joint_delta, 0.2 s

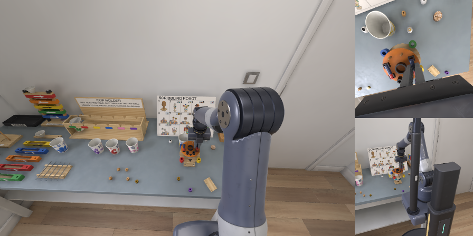R joints -9 35 89 0 56 8, 502 68 926, 0 -1 -100, 1 -100 1, 9. Torso joints 493. Base. Camera 26 158 1528, 76 3 -65, 5 -100 0

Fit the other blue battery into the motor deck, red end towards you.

R499502500500498500491 B500500500
